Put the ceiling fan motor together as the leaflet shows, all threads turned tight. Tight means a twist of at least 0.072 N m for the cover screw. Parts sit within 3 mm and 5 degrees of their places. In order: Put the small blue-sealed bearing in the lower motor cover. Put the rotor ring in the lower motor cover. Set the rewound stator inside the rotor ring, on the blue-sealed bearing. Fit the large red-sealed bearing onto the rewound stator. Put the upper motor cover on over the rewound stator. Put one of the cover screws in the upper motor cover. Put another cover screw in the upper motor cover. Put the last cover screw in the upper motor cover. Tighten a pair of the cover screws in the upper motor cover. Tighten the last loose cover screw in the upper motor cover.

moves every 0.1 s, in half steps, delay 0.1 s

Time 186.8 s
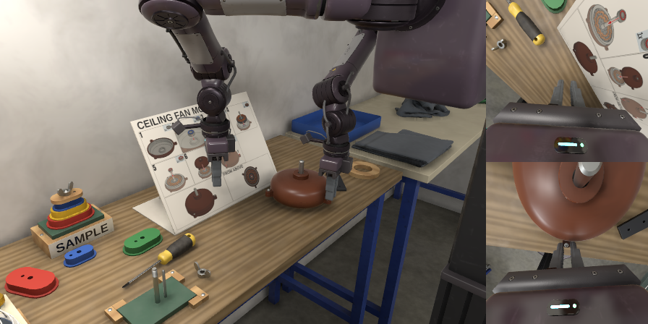C524 R562638490500600500536500593013e594526543 L484618471500600500485500599013e474506411

hold
R503500500499500501500
hold
hold
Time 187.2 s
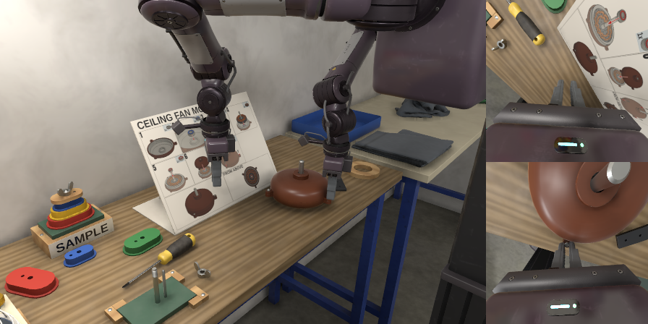C524 R562638490500600500532500595008e594526543 L484618471500600500485500599013e474506410

hold
hold
R500500497500548500500
R499500496500598500500
R499500496500616500500e526534499
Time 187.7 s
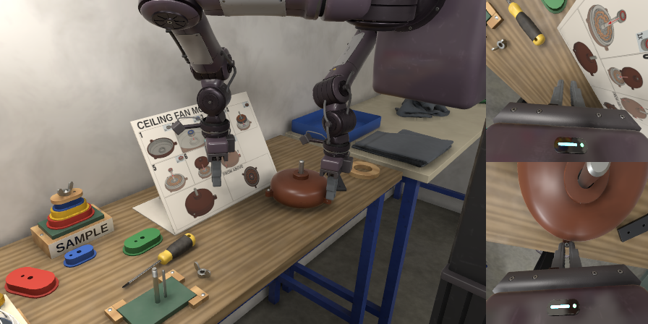C524 R562638489500600500564500577008e597530543 L484618471500600500485500599013e474506411

R499500496500608500510
R500500497500566500505
R501498499500522500500
hold
